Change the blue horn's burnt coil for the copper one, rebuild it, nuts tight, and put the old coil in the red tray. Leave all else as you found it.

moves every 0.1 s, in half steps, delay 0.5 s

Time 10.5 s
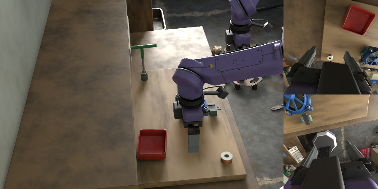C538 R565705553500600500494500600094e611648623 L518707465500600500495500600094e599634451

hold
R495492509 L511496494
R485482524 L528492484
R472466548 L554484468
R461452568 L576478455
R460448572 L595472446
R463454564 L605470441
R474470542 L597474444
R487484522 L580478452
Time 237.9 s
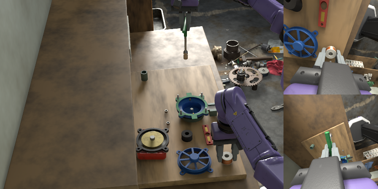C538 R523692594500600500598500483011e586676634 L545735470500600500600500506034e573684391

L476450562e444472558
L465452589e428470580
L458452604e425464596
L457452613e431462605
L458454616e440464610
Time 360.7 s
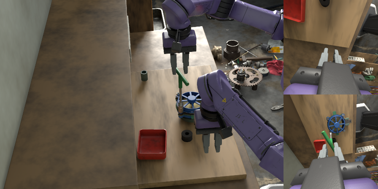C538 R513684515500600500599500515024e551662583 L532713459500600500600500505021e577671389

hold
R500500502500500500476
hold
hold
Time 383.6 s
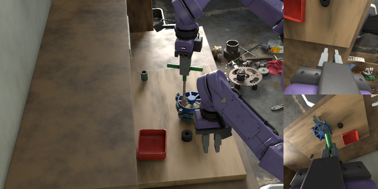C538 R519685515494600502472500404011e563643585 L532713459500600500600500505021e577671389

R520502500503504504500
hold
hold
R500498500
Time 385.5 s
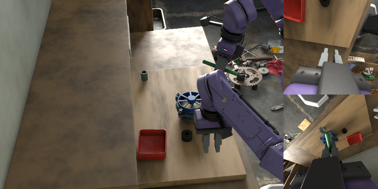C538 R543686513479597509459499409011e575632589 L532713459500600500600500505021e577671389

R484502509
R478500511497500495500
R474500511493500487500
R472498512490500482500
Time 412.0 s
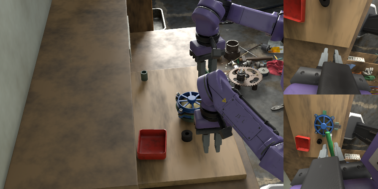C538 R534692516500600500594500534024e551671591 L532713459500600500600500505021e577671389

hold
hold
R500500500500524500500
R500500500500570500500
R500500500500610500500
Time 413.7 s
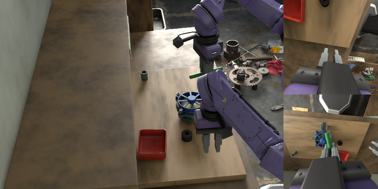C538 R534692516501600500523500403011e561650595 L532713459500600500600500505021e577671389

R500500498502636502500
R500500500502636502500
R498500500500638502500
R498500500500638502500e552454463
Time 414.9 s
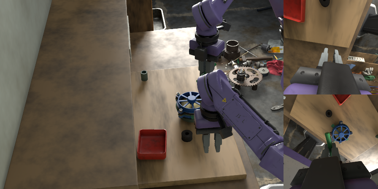C538 R534692516501600500425501566011e585624581 L532713459500600500600500505021e577671389

R498500498500638502500e501500504
R498500500500638502500e504498501
R498500500500638502500e513492493
R498500500500612502500
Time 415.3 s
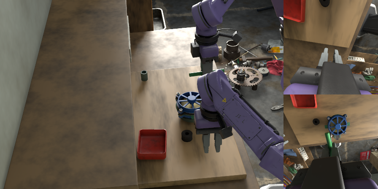C538 R534692516501600500498500600011e587622579 L532713459500600500600500505021e577671389

R498500498500568502500
hold
hold
R498500500
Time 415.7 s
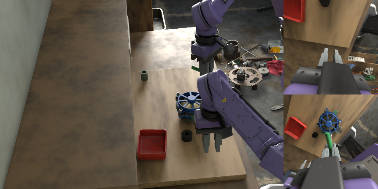C538 R534692516501600500573499568011e587622579 L532713459500600500600500505021e577671389

R498500500498500502500
hold
hold
R498500498500500502513
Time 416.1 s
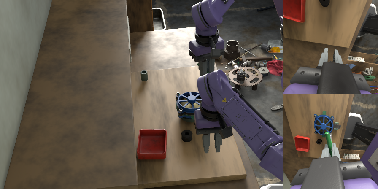C538 R534692516501600500594499534011e590621576 L532713459500600500600500505021e577671389

hold
hold
hold
R502484502
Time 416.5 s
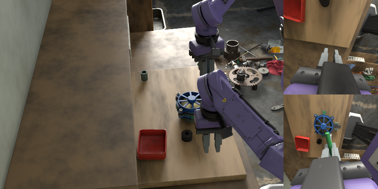C538 R534692516501600500594499534011e590621576 L532713459500600500600500505021e577671389

R504456499
R504446499498474500500e501502516
R504460497498430500500e478514531
R500486500500388500500e454528546
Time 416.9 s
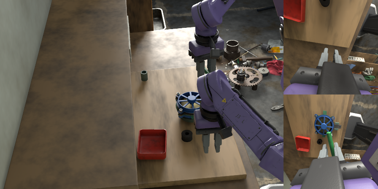C538 R534692516501600500594499534024e590621576 L532713459500600500600500505021e577671389

R498498502500368500500e446534545
R498500502500364500500
R500500500500364500500e445542540
R502500500500362500500
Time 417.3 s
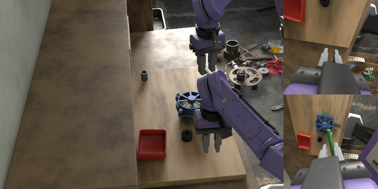C538 R534685516500600499591500541024e592620576 L532713459500600500600500505021e577671389

R500500500500362500500e443550532
R500500500500362500500
R500500500500362500500e449552522
R500500500500362500500
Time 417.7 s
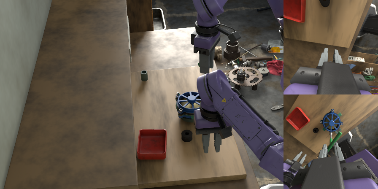C538 R534684516500600500536500593024e583625584 L532713459500600500600500505021e577671389

R500502500500362500500e452556514
R500502500500362500500
R500502500500362500500e456558507
R500500500500362500500
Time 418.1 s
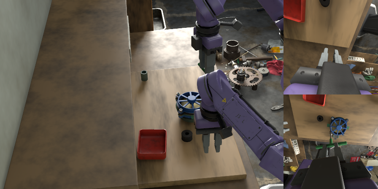C538 R534684516500600500455500589024e574633590 L532713459500600500600500505021e577671389

R502500500500364500500e459560500
R500500500500364500500
R500500500500362500500e464560493
R500500500500362500500
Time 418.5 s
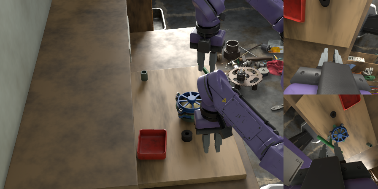C538 R534684516500600500403500526024e566643593 L532713459500600500600500505021e577671389

R502500500500362500500
R502500500500364500500e489522496
R500500500500362500500e496508499
R500500500500362500500e500500500
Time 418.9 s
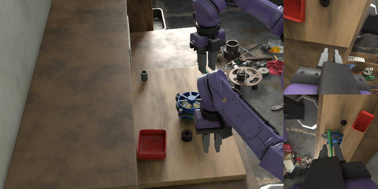C538 R534684516500600500416500446024e559653593 L532713459500600500600500505021e577671389

R500500500500362500500e500500500
R500500500498362500500e500502502
R500500500498362500500e500500502
R500500500498362500500e498504500
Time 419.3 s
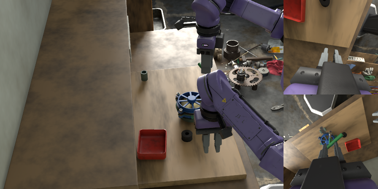C538 R534684516500600500484500401024e554661591 L532713459500600500600500505021e577671389

R500500500500362500500e500500500
R500500500500362500500e495508497
R500500500500362500500
R502516500500386500500
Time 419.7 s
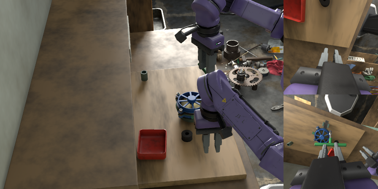C538 R534684516500600500562500422024e554661591 L532713459500600500600500505021e577671389

R502544500500430500500
R500554500
R500538502
hold
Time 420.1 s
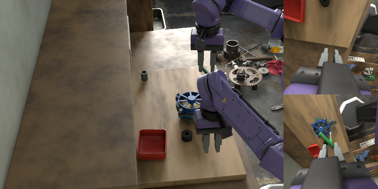C538 R534684516500600500599500484024e554661591 L532713459500600500600500505021e577671389

R502502500
hold
hold
hold
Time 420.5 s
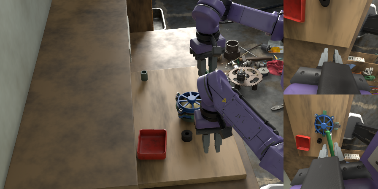C538 R534691516500600500594500535024e551670591 L532713459500600500600500505021e577671389

R500500500500500500476
hold
hold
hold
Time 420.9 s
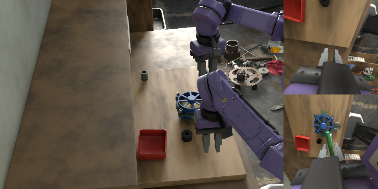C538 R534692516500600500594500534024e551671591 L532713459500600500600500505021e577671389

R500500500500508500500
R500500502500544500500
R500500502500586500500e513470512
R500500500500618500500
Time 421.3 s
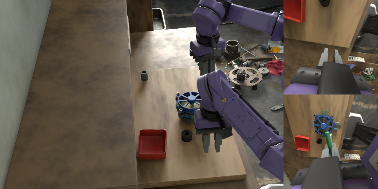C538 R534692516500600500594500534011e551671591 L532713459500600500600500505021e577671389

R500500500500628500500
R500500500500630500500e525444511
R500500500500628500500
R500500500500630500500
R500500500500630498500e529444502
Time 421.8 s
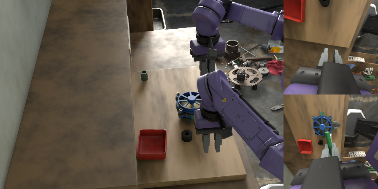C538 R534692516500600500599500513011e552669592 L532713459500600500600500505021e577671389

R500500500500630500500
R500500500500628498500
R500500500500628500500e533448493
R500500500500622498500
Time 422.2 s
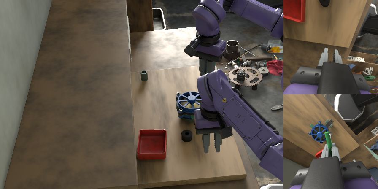C538 R534692516499600500580500439011e556660594 L532713459500600500600500505021e577671389

R500500500500586500500
R500500500500544500500
hold
hold
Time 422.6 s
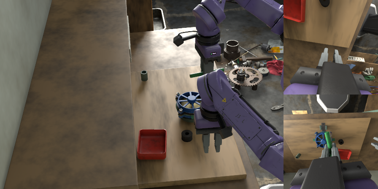C538 R534692516499600500513500401011e562649595 L532713459500600500600500505021e577671389

hold
R500500498500524498500
R500500498500548498500
R502500498500566500500e517476493
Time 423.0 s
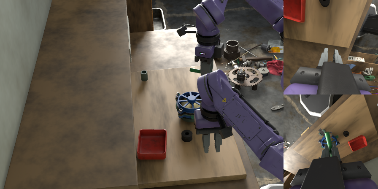C538 R534692516499600500458500409011e566643594 L532713459500600500600500505021e577671389

R502500500500566500500
R502500500500548500500
hold
R500500498
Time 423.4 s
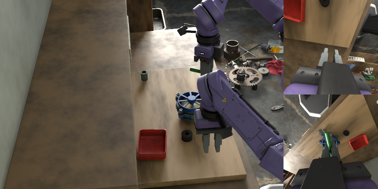C538 R534692516500600501451500413011e566642593 L532713459500600500600500505021e577671389

hold
hold
R500500498498528498500
R500500498498550500500
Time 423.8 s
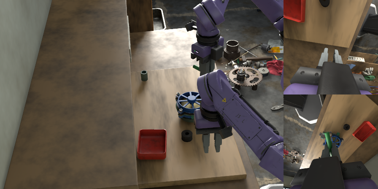C538 R534692516499600501425500434011e569638592 L532713459500600500600500505021e577671389

R500500498498550500500
hold
R500500498
hold
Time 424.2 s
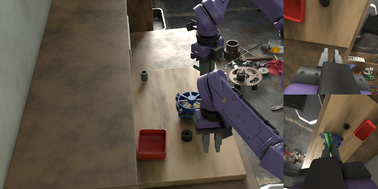C538 R534692516500600501424500435011e570638592 L532713459500600500600500505021e577671389

hold
R500500498500478500500
R500500498500456498500e481522508
R500500498500456498500
